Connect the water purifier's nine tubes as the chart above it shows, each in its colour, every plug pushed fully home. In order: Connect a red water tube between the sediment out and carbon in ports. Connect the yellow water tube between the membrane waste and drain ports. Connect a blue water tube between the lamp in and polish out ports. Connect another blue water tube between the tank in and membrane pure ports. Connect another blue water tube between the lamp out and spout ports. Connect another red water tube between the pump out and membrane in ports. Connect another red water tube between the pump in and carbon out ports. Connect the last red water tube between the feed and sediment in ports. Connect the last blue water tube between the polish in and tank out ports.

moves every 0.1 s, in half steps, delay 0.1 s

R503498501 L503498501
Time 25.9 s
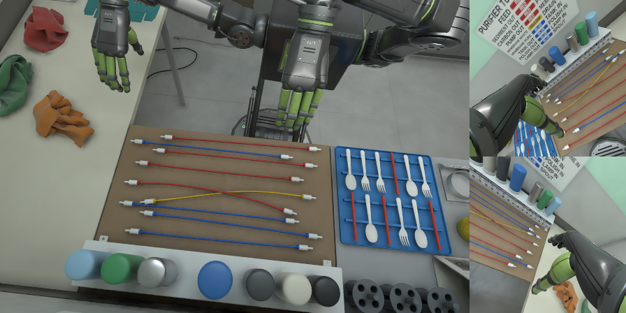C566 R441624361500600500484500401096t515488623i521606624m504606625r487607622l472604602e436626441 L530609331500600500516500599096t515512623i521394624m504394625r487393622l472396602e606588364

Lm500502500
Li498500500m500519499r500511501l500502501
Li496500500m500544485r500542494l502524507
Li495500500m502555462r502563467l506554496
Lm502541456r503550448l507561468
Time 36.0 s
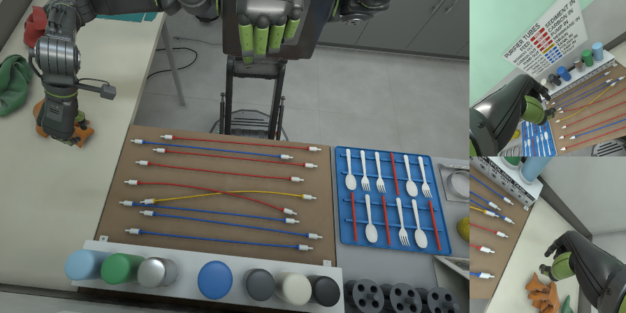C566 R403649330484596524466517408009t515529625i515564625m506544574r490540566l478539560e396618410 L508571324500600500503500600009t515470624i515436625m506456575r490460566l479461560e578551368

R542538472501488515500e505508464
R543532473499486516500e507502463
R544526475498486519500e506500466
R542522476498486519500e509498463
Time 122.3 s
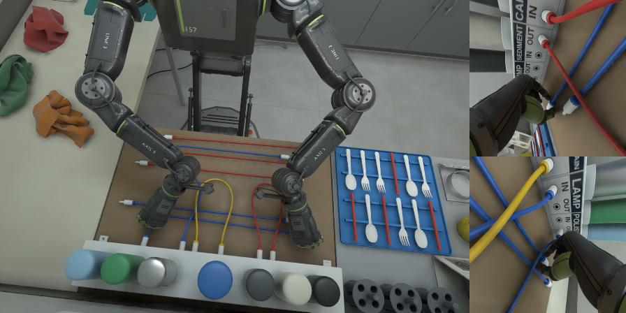C566 R440700286437577509485500401009t514530625i515565625m506543574r490541566l478539560e417637352 L566699273564576493511500599010t515470624i515435626m506456574r490460566l478461559e584642358

Rt501506500i501495500 Lt500495500i501507500
Rt501506500i501494500 Lt500493499i501508499
Rt501501500i501494500 L500504504t500494499i501509499
Rt501508498i501491498r500500499 Lt501494498i502509497
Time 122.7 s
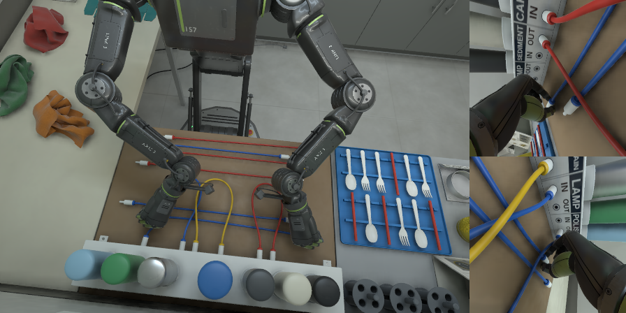C566 R440699286437577509485499401003t514535625i515562626m506543574r490541566l478539560e417637352 L566699273564577493511501599004t514466625i515439627m506456574r490460566l478461559e584642358

Rt503520493i504480493m500500498r500500497l500500498 Lt502484494i503520492m500500498r500499498l501500498
Rt504530488i506470487m500500497l501500497 Lt504475489i506529486m500500497r500500497
Rt504531486i506469485m500500497r500500497 Lt504472488i506530486m500500497l501500497
Rm500500497r500500497l501501497 Lm500500497r500500497
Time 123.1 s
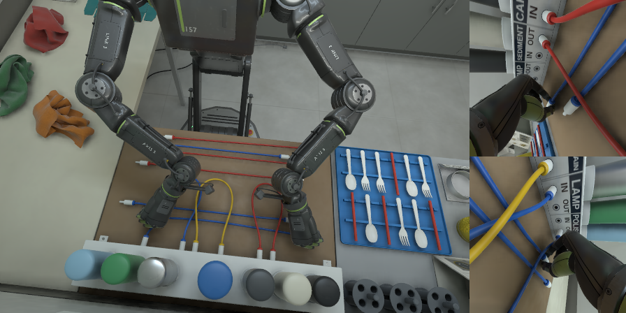C566 R440699286436577508486499401000t514537625i515561626m506543572r490541563l479539557e417637352 L566699273564576493511501599000t514464624i516441626m507456572r490460564l479461558e584642358

Rm500500497 Lm500500497r500500497l501500498
Rt505529487m500500497r500500497l500500498 Lm500500497r500500497l501500498
Rl501498499 Lm500500497r500500497l500500498
Ri505473489m500500498
Lm500500497r500499497l500499498
hold
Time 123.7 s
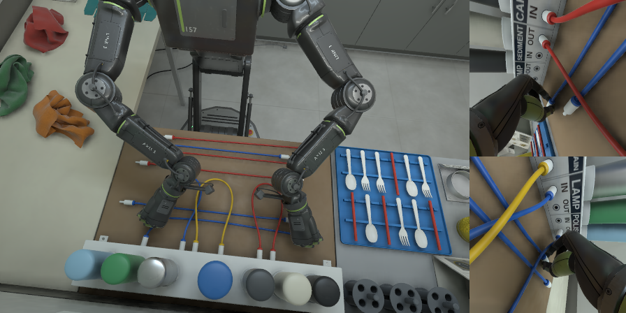C566 R440699286436577508486499401000t513538624i515561626m506544568r490540560l479539554e417637352 L566699273564576493511501599000t514464624i516441626m507456567r490460560l479460554e584642358

Ri505473488 Lm500500497l500499498
hold
Lm500499498r500499499l500499499
hold
hold
Lt505473488r500499499
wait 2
Lr499499500l501502502
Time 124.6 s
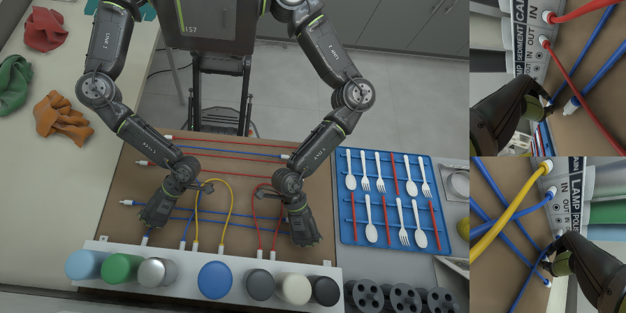C566 R440699286436577508486499401000t513538624i515561626m506544567r490540560l479538554e417637352 L566699273564576493511501599001t514464624i516441626m507455563r490458556l478460552e584642358

hold
hold
Ll502502502
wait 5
R503486516e492488497 L502486514
R504470531e480476496 L503468530
R506464559e468482502 L506462559
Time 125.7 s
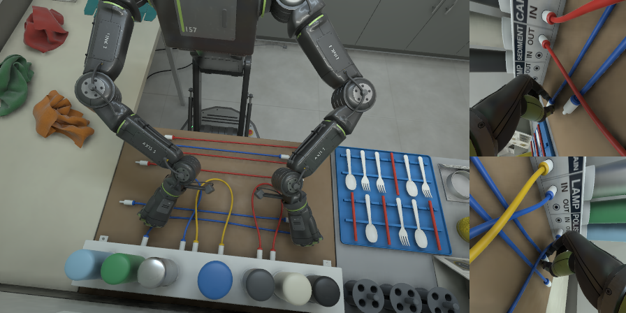C566 R440699287437577509486500401000t514539624i516561626m506544567r490540560l479538554e416636351 L566698274564576493511500599001t515464624i516441626m507455563r490457557l480462554e585641359

R507472590e461494507 L507472590
R505484610e461504512 L509482608
R505490619e468512513 L509490617
R505494619e478510510 L510494619
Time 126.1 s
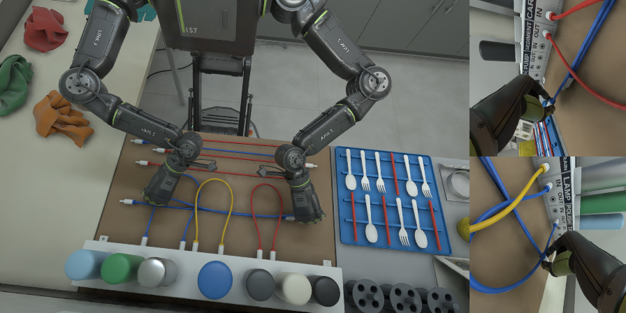C566 R442693304437577508487499401000t514539624i516561627m506544567r490540560l479538554e408634353 L567693290564577492511501599001t515464624i516441626m507455563r490457557l480462554e596638368

R506494616e489492501 L509494617
R507474600502496499500e500448487 L506472601502504499500
R504454580503486501500e509416481 L500454580502514499500
R499446540503472501500e491418491 L490446540502528499500
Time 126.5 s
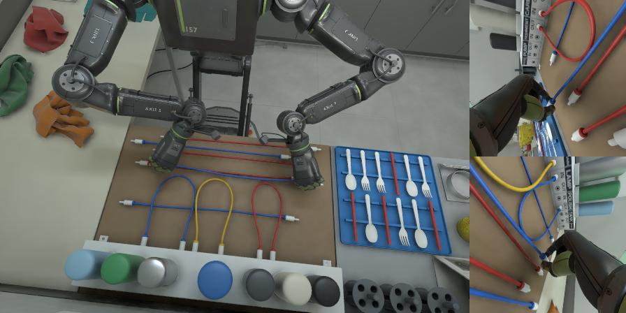C566 R445691328437577506489499401000t514539624i516561627m506544567r490540560l479538554e405631353 L569690315564576491513501599001t515464624i516441626m507455563r490457557l480462554e606634380

R495448504503460501500e467434505 L482448504503540501500
R492448482503454501500e453436513 L474446483501544502500
R489444472502450499500e444436526 L468444475500546500500
R488442466502450499500e435434535 L460444470500548500500
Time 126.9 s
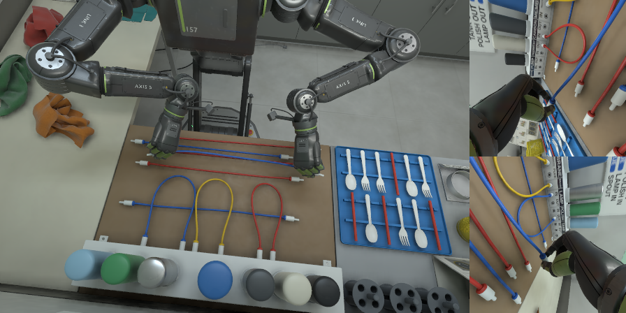C566 R445681331436577492512500401000t514539624i516561627m506544567r490540560l479538554e399615353 L566680318560577478535500594001t515464624i516441626m507455563r490457557l480462554e612626388

R487442462502452499500 L452442467501548502500
R484440457500452500500 L440438462501546502500
R482444453500450500500 L429442461501546502500
R480448452501452497500 L413448461499546503500
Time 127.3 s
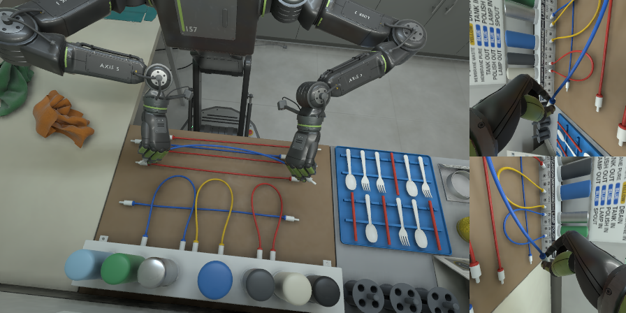C566 R442667320445577468551501414000t514539624i516561627m506544567r490540560l479538554e384602362 L555666309547577457568499573001t515464624i516441626m507455563r490457557l480462554e612622388

R480454452501454497500 L403454464498544501500
R479462455501456497500 L398462466500540500500e460494428
R480470458502458499500 L395468470500538500500e455494428
R481476460500460500500 L394474472500538500500
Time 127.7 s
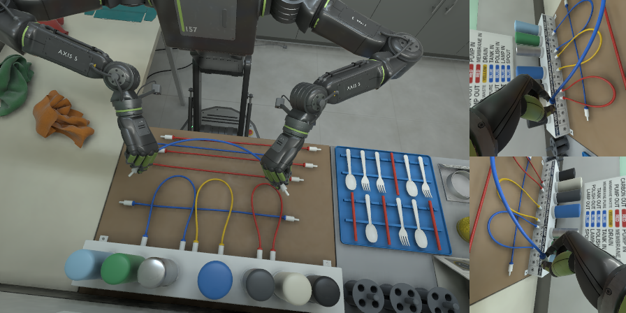C566 R439657309460578451578501438000t514539624i516561627m506544567r490540560l479538554e372597375 L534657299530578445588499547001t515464624i516441626m507455563r490457557l480462554e605622375

R481482460499460498500 L394480472501540502500
R483490464501462497500e494476516 L408488474499536503500
R486494469502464499500e506472504 L421494477498532501500
R488498470500466500500 L430500478500530500500
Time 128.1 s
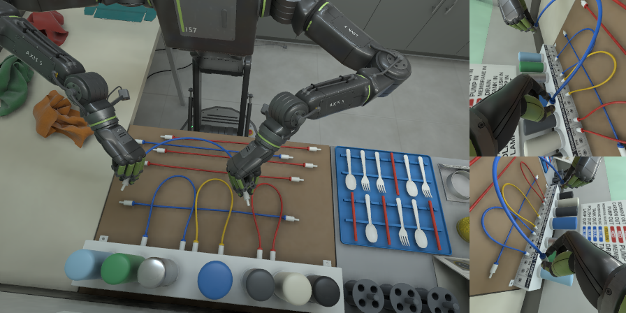C566 R436653300477578442593501463000t514539624i516561627m506544567r490540560l479538554e368593380 L511653292513578439598499520001t515464624i516441626m507455563r490457557l480462554e594622361

R489510463497470499500e504522485 L435512471501530502500
R490522454499472498500e500562476 L439522464499528503500
R490540451500476500500e503582470 L447540457498522501500
R493566448500486500500e517580461 L465566448500512500500
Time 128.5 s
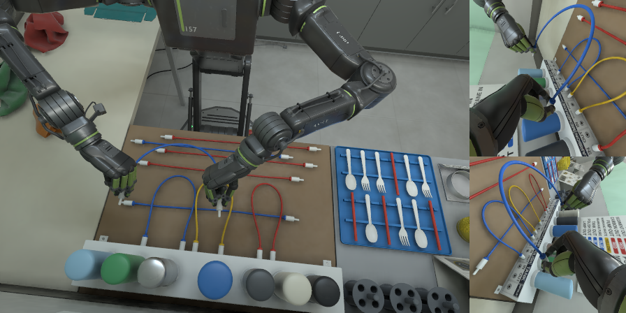C566 R434656291491578438599500485000t514539624i516561627m506544567r490540560l479538554e369597378 L495656285499578438600500497001t515464624i516441626m507455563r490457557l480462554e583623352

R496582449e527570459 L482582447
R500582458e528562465 L495582456
R502570472498498501500e526556475 L500570471
R502550486e518544483 L502550486
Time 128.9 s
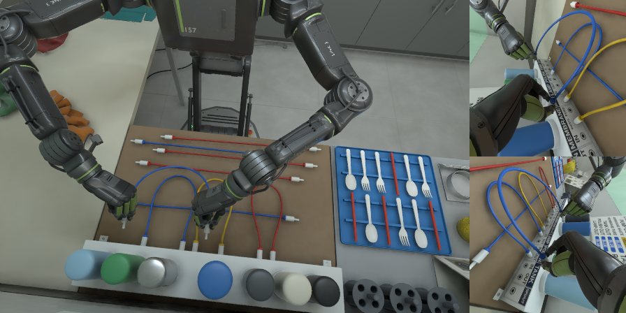C566 R432672279495579439600500492000t514539624i516561627m506544567r490540560l479538554e373612370 L490672274495579438600499492001t516464624i516442626m507455563r490457557l480462554e573631348

R501528493e513528490 L502530495
R500510500e506512495 L502512499498500501500
hold
hold
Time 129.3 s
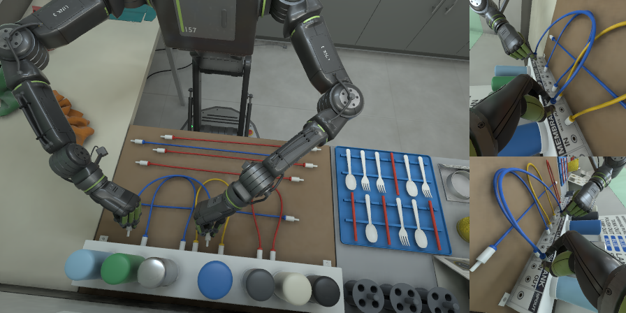C566 R432680276495578438600500492000t514539624i516561627m506544567r490540560l479538554e376618368 L490680271495578438600500492001t516464624i516442626m507455563r490457557l480462554e571635348

hold
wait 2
R503498501 L504498503
hold
R504496503
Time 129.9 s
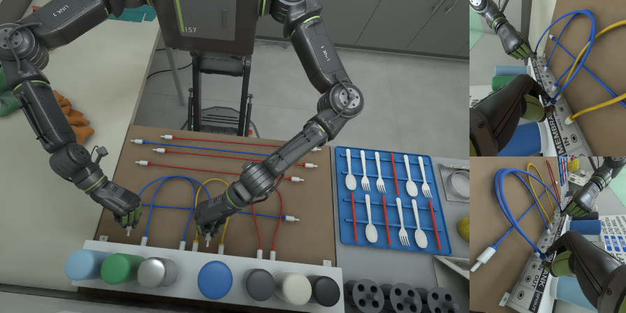C566 R432680276495578438600500492000t514539624i516561627m506544567r490540560l479538554e376618368 L490680271495578438600500492001t516464624i516442626m507455563r490457557l480462554e571635348

hold
hold
hold
Le496496497
Le498474492
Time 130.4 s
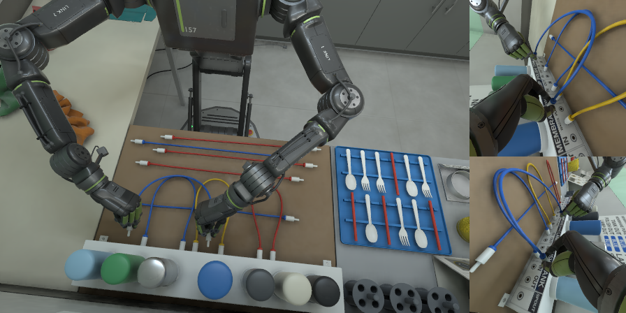C566 R433680276495578438600500492000t514539624i516561627m506544567r490540560l479538554e376618368 L490680271495578438600500492001t516464624i516442626m507455563r490457557l480462554e571635348

Le499458489
Le498456490
L502498504e492456488
Le490456489
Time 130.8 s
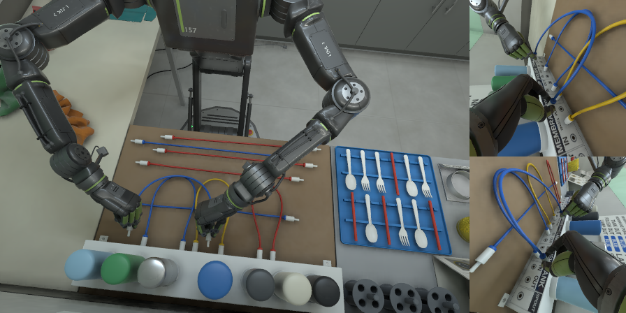C566 R433680276495578438600500492000t514539624i516561627m506544567r490540560l479538554e376618368 L490680271495578438600500492001t516464624i516442626m507455563r490457557l480462554e571627346

Le489460492
L502498504e488460493
hold
Le491486495
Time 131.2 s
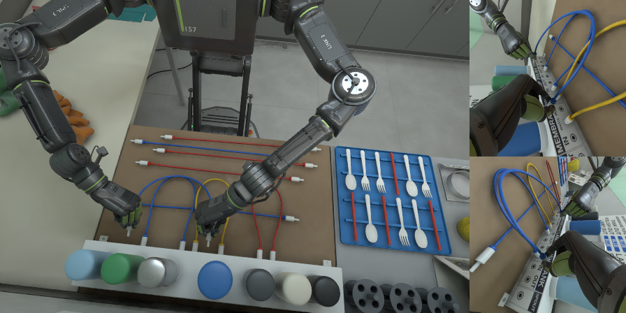C566 R433680276495578438600500492000t514539624i516561627m506544567r490540560l479538554e376618368 L490680271495578437600500492001t516464624i516442626m507455563r490457557l480462554e570617345

hold
hold
hold
hold
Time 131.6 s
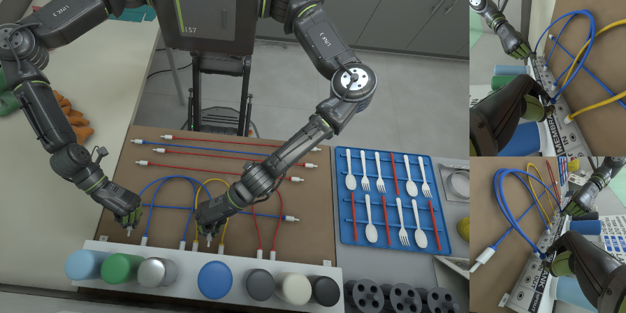C566 R433680276495578438600500492000t514539624i516561627m506544567r490540560l479538554e376618368 L490680271495578438600500492001t516464624i516442626m507455563r490457557l480462554e569615344

hold
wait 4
R499524498500506500500 L501520502502500499500
R497548495502510499500 L500542500504502500500
R497554495502512499500 L500550500506502499500
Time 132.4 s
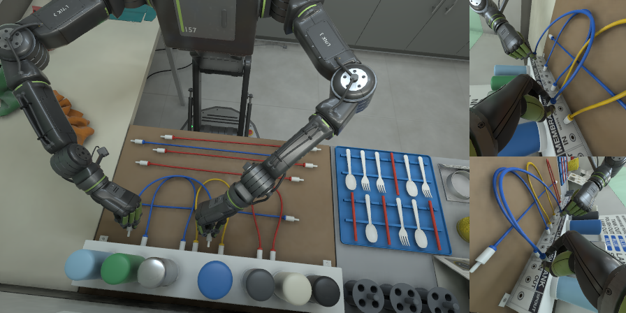C566 R432682276494578438600500491000t514539624i516561627m506544567r490540560l479538554e376619368 L490682271495578438600500492001t516464624i516442626m507455563r490457557l480462554e569616344

R497542495500510500500 L499540498504502500500
R497526495 L498522496
R499512494 L499510494
R501502493 L500502491
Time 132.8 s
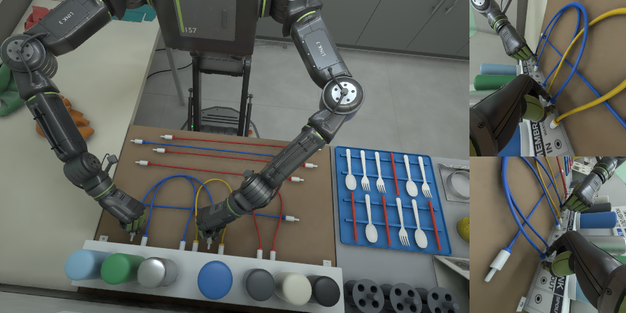C566 R431692274490579439599500484000t514539624i516561627m506544567r490540560l479538554e379624366 L490691270494580441600500490001t516464624i516442626m507455563r490457557l480462554e566625344

R501498493 L501500493
R500496491 L501498493
R501498493 L499496494
R500496496 L499496494
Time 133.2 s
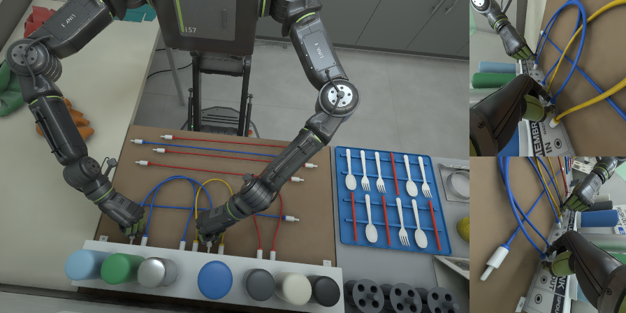C566 R431693272490579439599500484000t514539624i516561627m506544567r490540560l479538554e380626365 L490692268494580441600500490001t516464624i516442626m507455563r490457557l480462554e565627344

R501496497
L500498500
hold
hold
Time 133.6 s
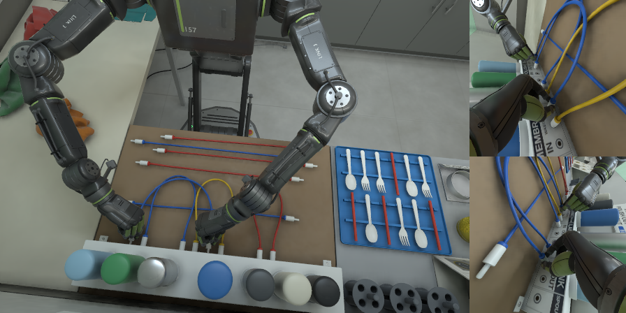C566 R431693271490579439599500484000t514539624i516561626m506544567r490540560l479538554e381627365 L490692266494580441599500490000t516464624i516442626m507455563r490457557l480462554e564628343

hold
R497496495500494500500 L506496493499506498500
R494496487500486500500 L509496487499514498500
R492496484500484500500 L509496482498516501500
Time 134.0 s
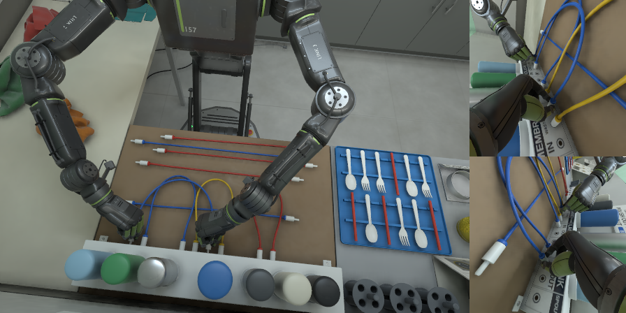C566 R431692270492579439599500487000t514539624i516561626m506544567r490540560l479538554e381628365 L490692266492580441599499486000t516464624i516442626m507455563r490457557l480462554e563629343

R493496481500486500500 L508496479498514501500
R495496480500488500500 L507496472497512499500
R493496477498488501500 L508496470497510499500
R493498475 L506496471498506501500
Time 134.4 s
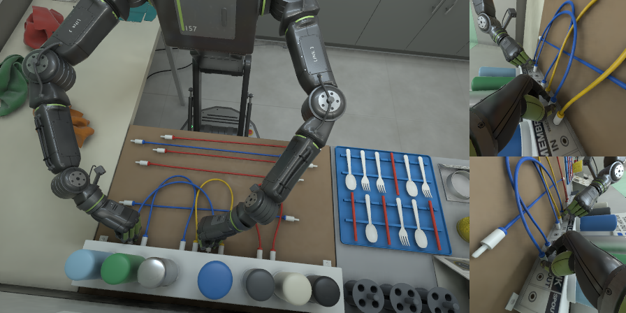C566 R430692268500579439600500499000t517540624i517562626m506544567r490540560l479538554e385633363 L490691264485581443597500475000t520462624i516441626m507455563r490457557l480462554e559634343

R494498474 L506498471
L505508487l499500500
L505506491497500499500
L505506491
